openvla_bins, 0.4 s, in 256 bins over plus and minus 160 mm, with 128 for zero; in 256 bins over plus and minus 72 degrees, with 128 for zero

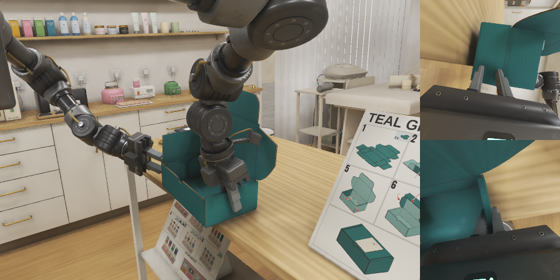R 52 141 743, 26 86 44, 55 24 -80, 11. L -115 71 899, 85 33 -40, 9 -85 -52, 27. Base. Camera 1271, -5 -96 -28

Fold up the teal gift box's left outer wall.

128 128 128 128 128 128 0 130 120 123 132 128 131 105 128 128 128
